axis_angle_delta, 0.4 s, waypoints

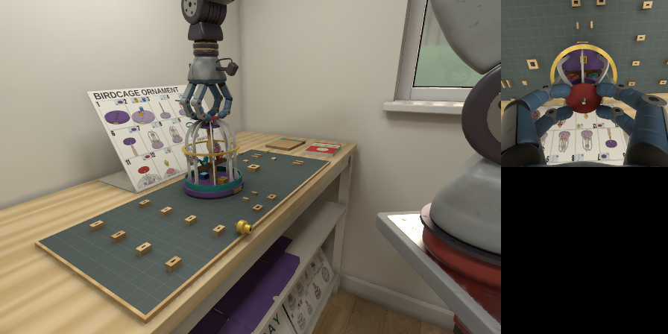R 711 -392 992, 3 -1 -100, 61 79 1, 33, tips 19 -25 130, 18 24 130, -18 24 131, -18 -25 131. Base. Camera 641 311 1105, -4 -94 -33, -100 5 -2

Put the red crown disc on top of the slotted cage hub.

position: 0.0 0.0 0.0; gripper: 3.9; thumb: 0.0 -0.4 0.0; index: 0.0 0.5 0.0; middle: 0.0 0.5 0.0; ring: 0.0 -0.4 0.0
base: 0.0 0.0 0.0
